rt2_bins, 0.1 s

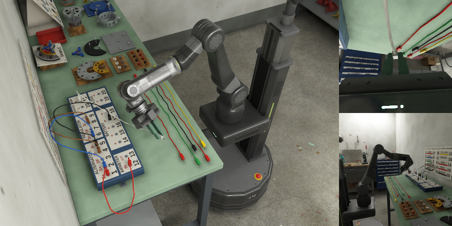R 522 161 83, -31 60 -74, -87 -49 -3, 11. Base. Camera 826 958 1146, -27 -62 -74, -91 42 -1

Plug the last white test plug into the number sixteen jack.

0 131 127 148 118 113 137 255 128 128 128
